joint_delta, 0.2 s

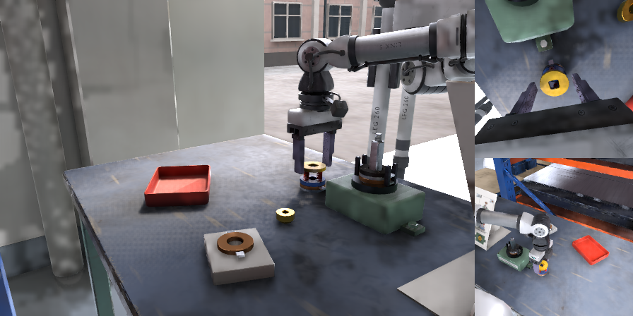R joints -47 105 88 129 77 83 26, 591 -117 55, 0 0 -100, 96 -30 0, 70. Torso joints 564. Base. Camera 1257 249 311, -72 -63 -30, -65 76 -3

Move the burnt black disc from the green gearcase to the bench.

R485532428477429542523500 B500500500
